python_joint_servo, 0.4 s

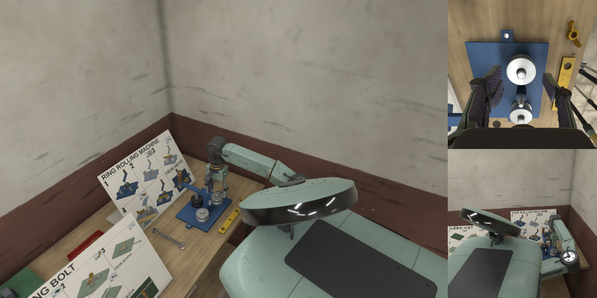R joints 85 107 -77 100 -70 100 -84, 634 -259 931, 0 0 -100, -98 -20 0, 67. Torso joints 571. Base. Camera -46 448 1843, 55 -61 -57, -74 -67 0
arm.servo_j([1.490, 1.874, -1.336, 1.741, -1.230, 1.738, -1.459])
arm.gripper.move(0.067)
torso.move(0.571)
base.move(0.000, 0.000, 0.000)

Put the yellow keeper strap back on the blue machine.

arm.servo_j([1.692, 1.888, -1.213, 1.992, -1.132, 1.747, -1.378])
